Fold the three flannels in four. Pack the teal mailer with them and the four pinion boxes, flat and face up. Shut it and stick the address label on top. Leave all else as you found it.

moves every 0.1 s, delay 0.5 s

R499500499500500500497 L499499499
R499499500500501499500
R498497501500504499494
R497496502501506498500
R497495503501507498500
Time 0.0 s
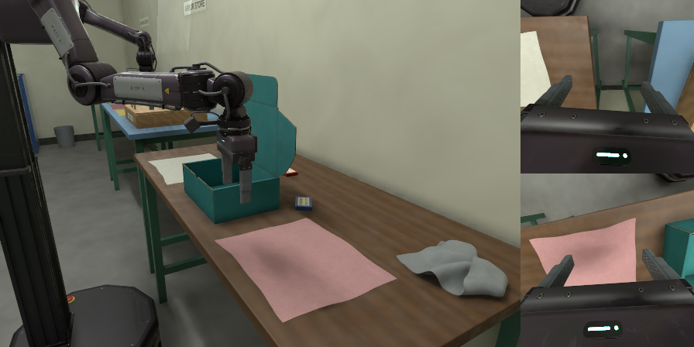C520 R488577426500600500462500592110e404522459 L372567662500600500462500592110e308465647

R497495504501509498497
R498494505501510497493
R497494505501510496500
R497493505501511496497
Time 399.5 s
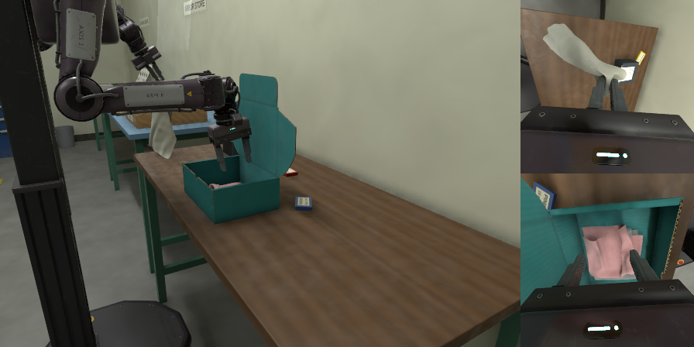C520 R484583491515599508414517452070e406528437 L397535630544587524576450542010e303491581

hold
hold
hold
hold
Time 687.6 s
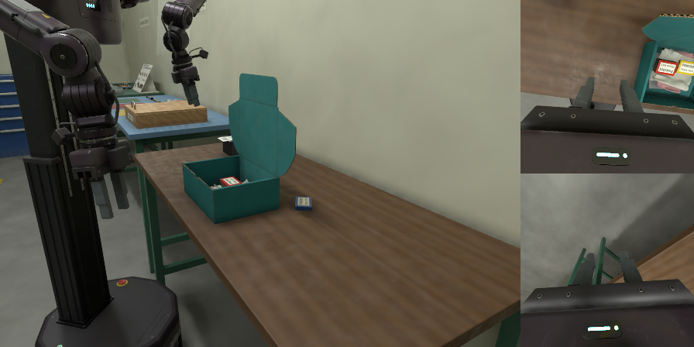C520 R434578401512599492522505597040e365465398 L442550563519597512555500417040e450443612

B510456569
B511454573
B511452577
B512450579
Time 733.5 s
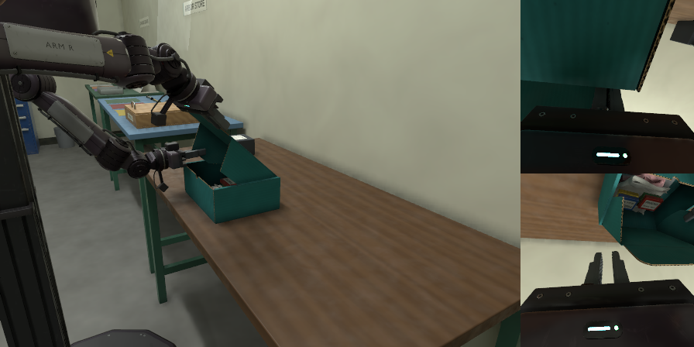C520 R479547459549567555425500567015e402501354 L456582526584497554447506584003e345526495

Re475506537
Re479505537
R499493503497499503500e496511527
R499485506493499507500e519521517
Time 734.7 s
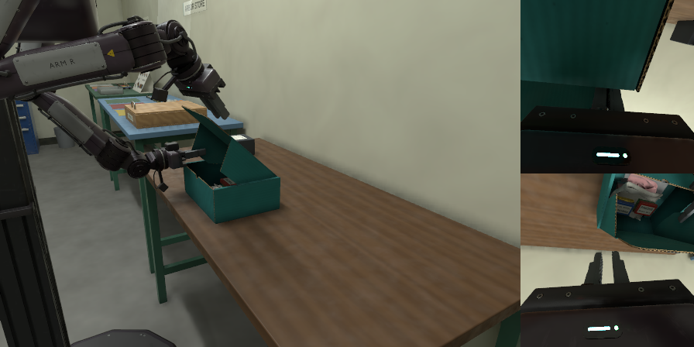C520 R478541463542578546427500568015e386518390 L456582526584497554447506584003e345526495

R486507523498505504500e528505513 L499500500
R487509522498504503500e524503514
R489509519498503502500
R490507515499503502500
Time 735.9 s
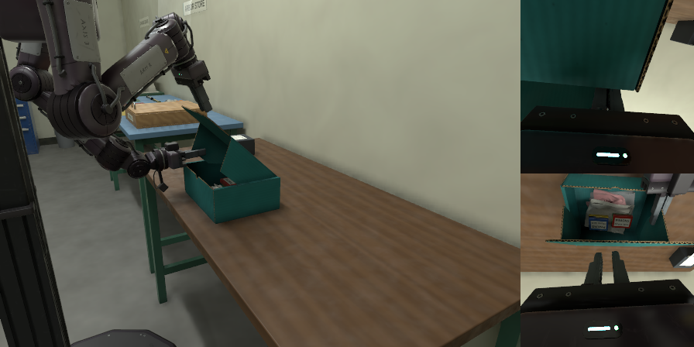C520 R465543491533591524440500580015e426528399 L456582526584497553447506584003e345526495

hold
R500499500
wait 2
R494504497
R491507495
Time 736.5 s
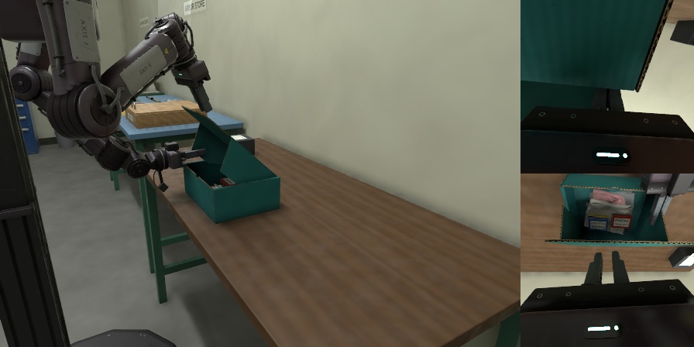C520 R465543491532591525440500580015e426529399 L456582526584497554447506584003e345526495

R492506495500501499500
R495504497501501499500
R496503498502501499500
R495503498502500498500
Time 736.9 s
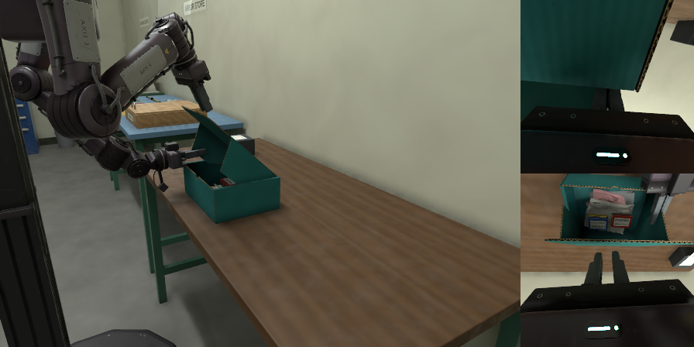C520 R465543491532591525440500580015e426529399 L456582526584497554447506584003e345526495

R496503498501500498500
R496504497501501498500
R495505498502501498500
R495506498502501498500
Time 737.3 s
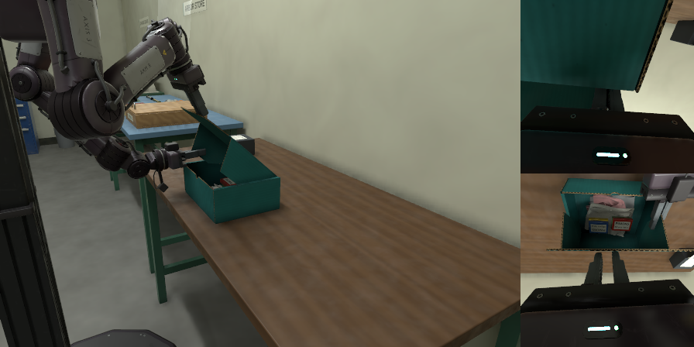C520 R462545489534591525441500581015e430527395 L456582526584496554447506584003e345526495

R495507498502501497500
R495507497502500497500
R495508498501500498500
R495509498501501498500
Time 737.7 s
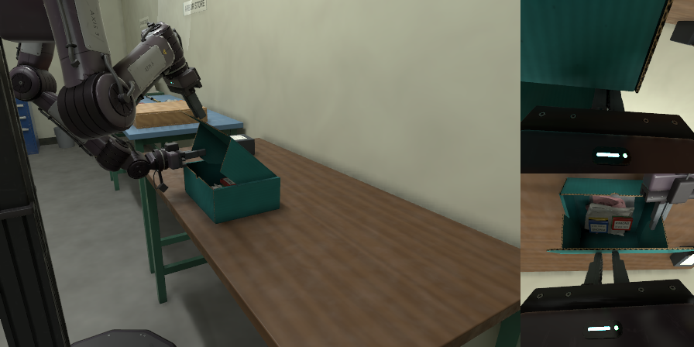C520 R461547489537589527442500581015e436525390 L456582526584497553447506584003e345526495

R496509499502501497500
R497509499502501497500
R497510499502501497500
R497511499502501497500
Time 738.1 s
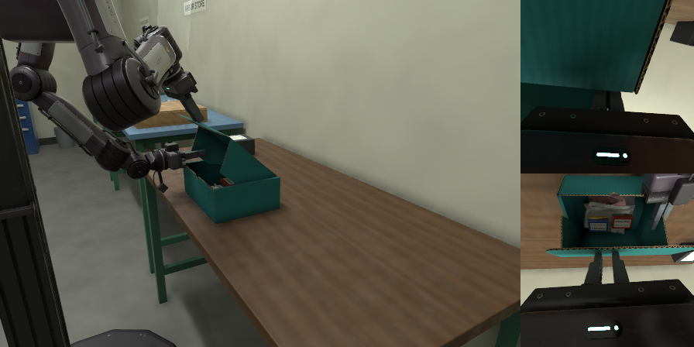C520 R459549488542586529443500582015e448520386 L456582526584497553447506584003e345526495

R498510500502501498500
R499510500501501498500
R499510500501501497500
R500510500502501497500
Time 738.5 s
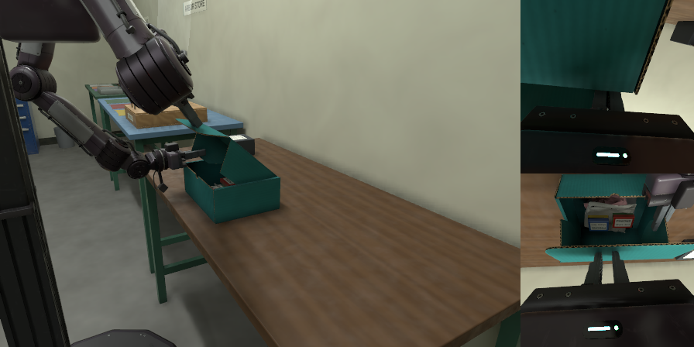C520 R458553488546583531445500583015e461513387 L456582526584497553447506584003e345526495

hold
R500503500500500499500
hold
hold
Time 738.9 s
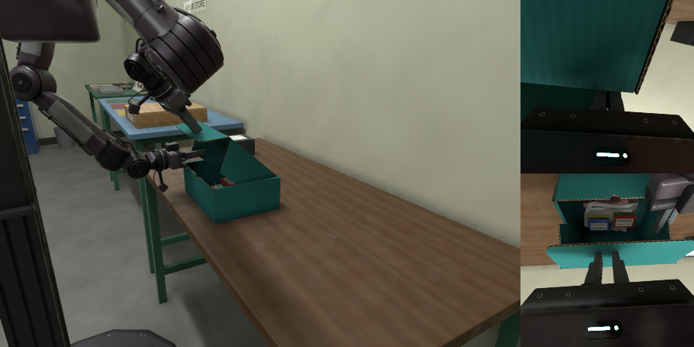C520 R458557487551580533446500584015e472506392 L456582526585497553447506584003e345526495

R500504501501501499500
R501508502501501497500
R502508502502501497500
R503508502502501497500
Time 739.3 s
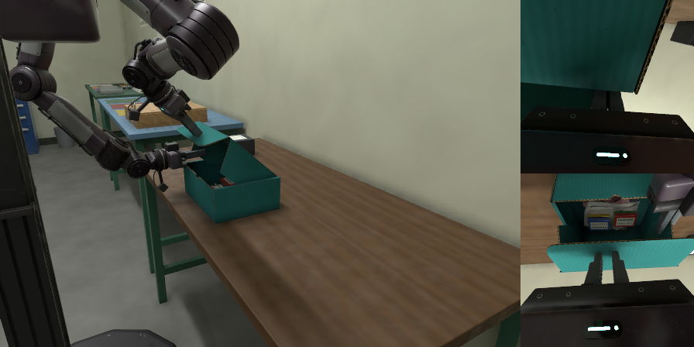C520 R458559487553578534447500585015e478501397 L456582526585497553447506585003e345526495

R504508502502501497500
R504507503502501497500
R504506503501501496500
R504506503501501496500
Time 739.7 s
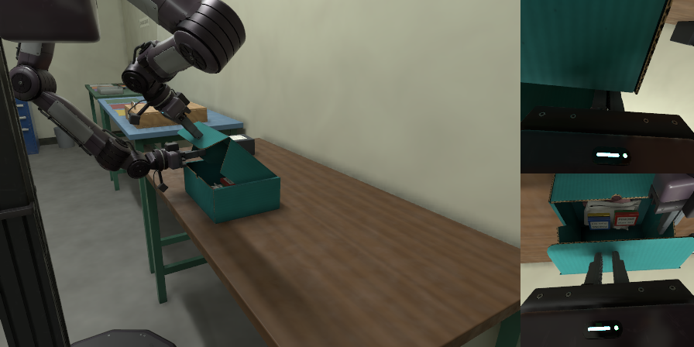C520 R459561488556576534448500585015e481499401 L456582526584497553447506584003e345526495

R504505502502501497500
R503504502502501498500
R503503502501501497500
R503503502501501497500
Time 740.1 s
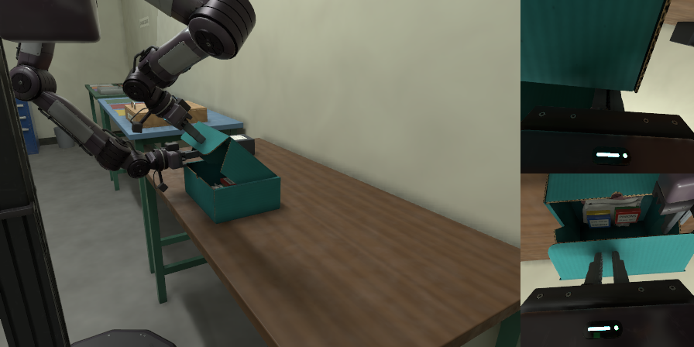C520 R461563489560572536449500586015e485493409 L456582526584497553447506584003e345526495

R503503503502500498500
R503502503501500498500
R502502503501501498500
R502502502501501498500
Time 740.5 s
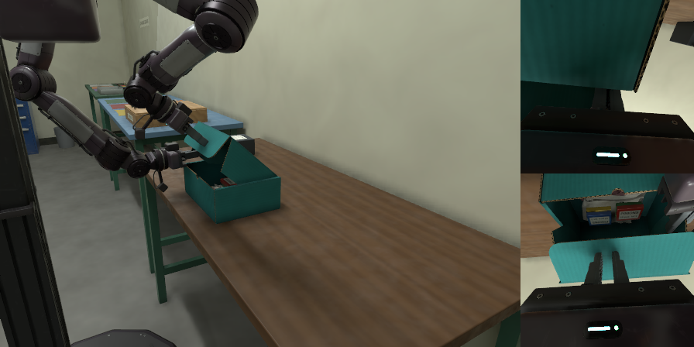C520 R462565489563568536450500587015e486491414 L456582526584497553447506584003e345526495

hold
hold
hold
L499499499500500500521
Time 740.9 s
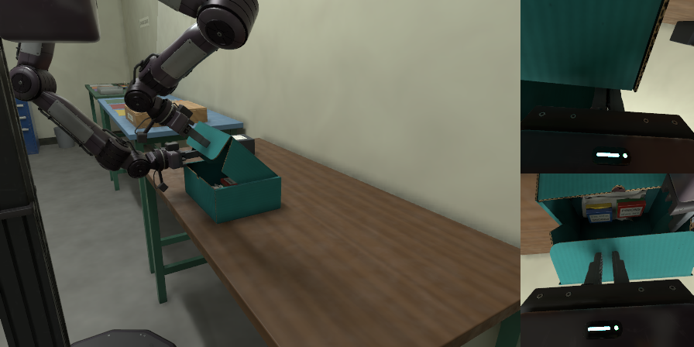C520 R464566490566565537451500587015e487489418 L456582527584497554447506584003e345526495

hold
hold
hold
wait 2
L497500499
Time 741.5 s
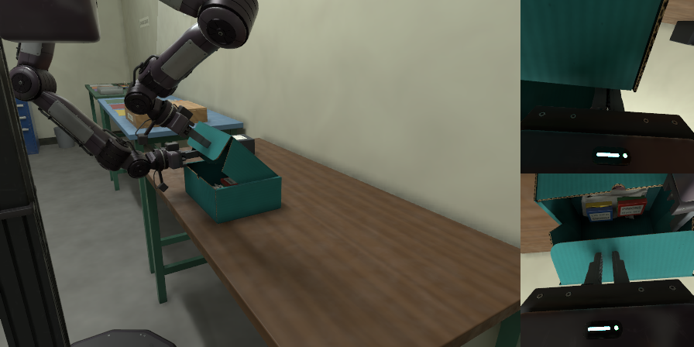C520 R464566490567564537452500588015e487489420 L456582527584497554446506584003e345526495

L492500496
L487500493
L483500491
L481499490
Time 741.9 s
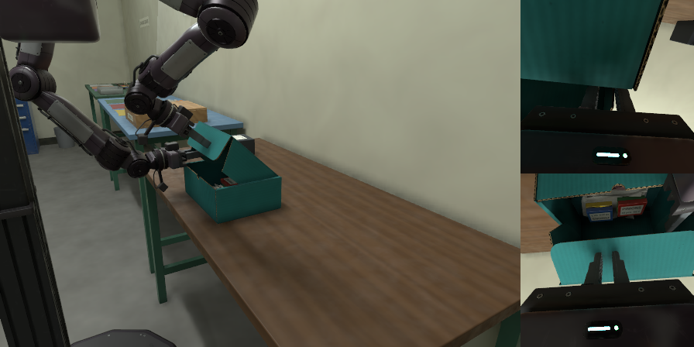C520 R464567490567564537452500588015e487489420 L456582526584497554447506584024e345526495

L481499489
L484499491
L489499494
L491498500500502500497
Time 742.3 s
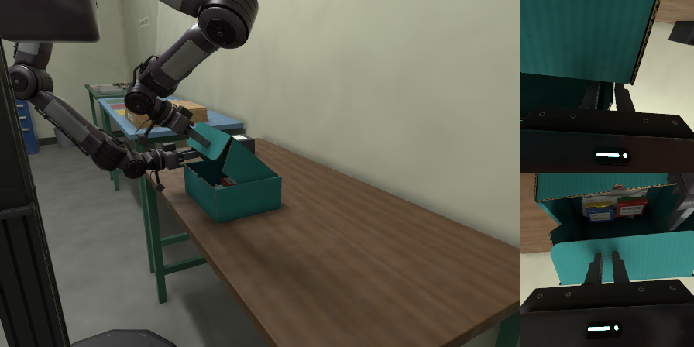C520 R464567490567564537452500588015e487489420 L453582525584497554447506584024e343525494

L491497508500504503500
R500501502 L490496517499508506500
L486494524498512509500
L485492525498514511497
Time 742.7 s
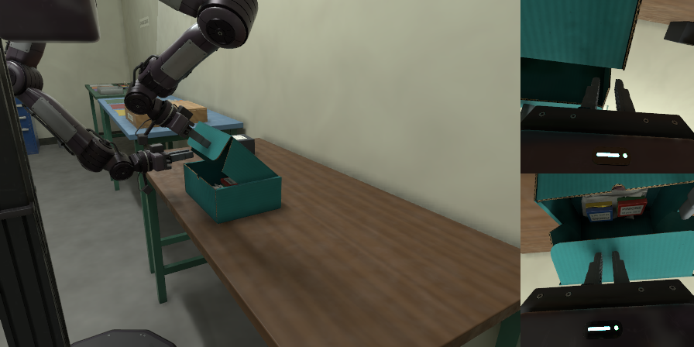C520 R464567490567564537452500588015e487489420 L445582521584497554447506584024e337522492

L487491520498514511500
L492489514499513511497
L497487508499512512500
L501484505499511512497
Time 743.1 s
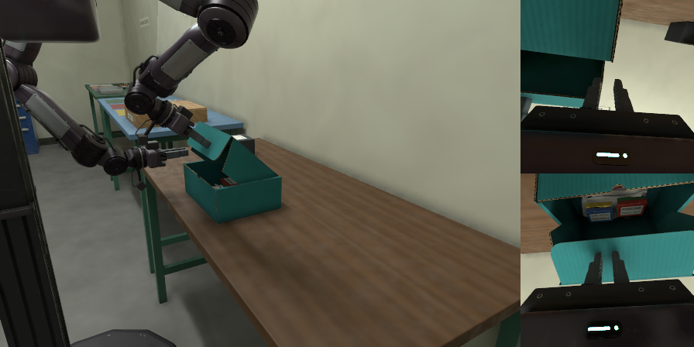C520 R464567490567564537452500588015e487489420 L441581524588502548452504588021e330520499

L504481505499510512500
L505480506498510512500
L507479507498510513500
L508479506499511513497
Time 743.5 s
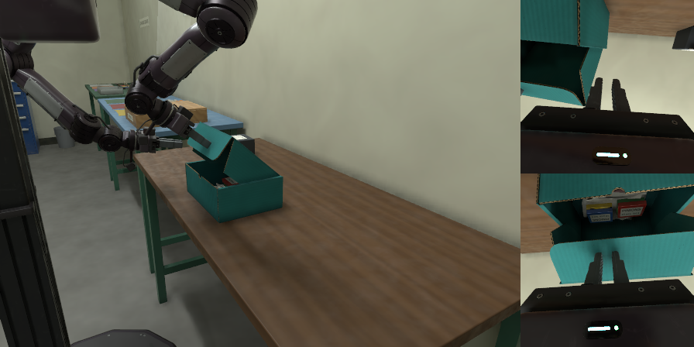C520 R464567491567564537452500588014e487489420 L436577533594518529471500596015e317510522

L509480505499511512500
L509482504499510512500
L509485504499510512500
L506490503499508510500
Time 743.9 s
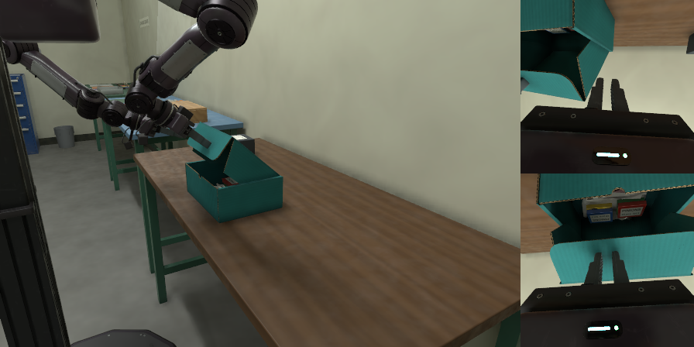C520 R464567491567564537452500588015e487489420 L437569536592537513487498599012e313499539

hold
hold
L499499498
hold
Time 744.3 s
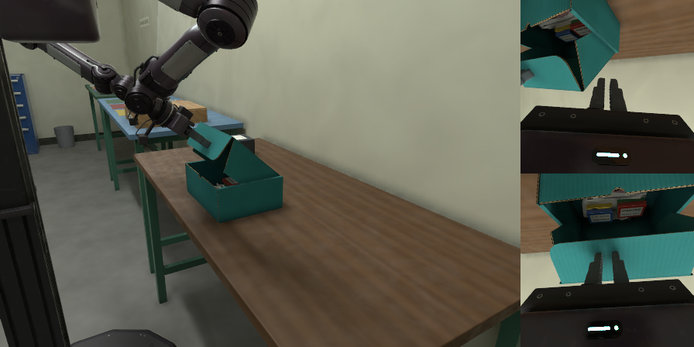C520 R464567491567564537452500588014e487489420 L441561539584554498503498600008e317488556

hold
hold
L501500499
hold
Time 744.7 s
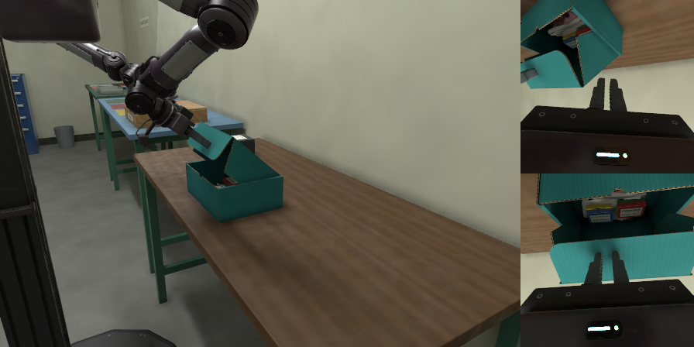C520 R464567491567564537452500588015e487489420 L443558540578562492510500599008e321483561

hold
hold
L504498497500504501500
L508496496501507503500
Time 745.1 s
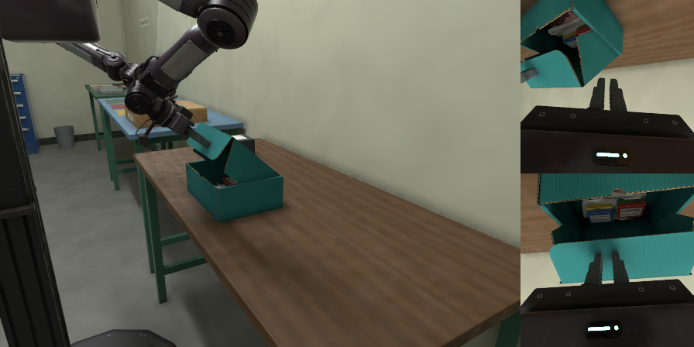C520 R464567491567564537452500588015e487489420 L443558540578561492510500599008e321484561

L512494496502509504500
L514494494501511505500
L516493493501513505500
L517493493502514505500
L517493491502515506500
